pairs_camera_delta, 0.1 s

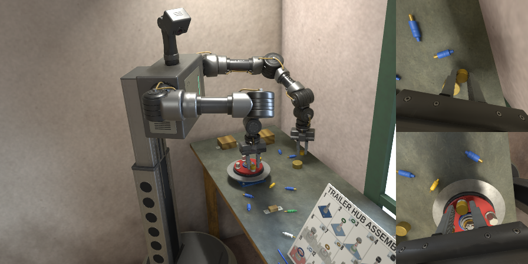R 251 153 1678, 8 90 42, -98 15 -12, 33. L 520 97 1839, 9 90 42, 94 6 -33, 24. Base. Camera 971, -9 -90 -43

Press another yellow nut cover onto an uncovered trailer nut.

R: position x=+0 y=+0 z=+0 rotation rx=+0.0 ry=+0.0 rz=-0.1 | L: position x=-57 y=-13 z=-19 rotation rx=+0.5 ry=+0.7 rz=+0.7 grip=-6 | base forward=+0 left=+0 turn_left=+0.0
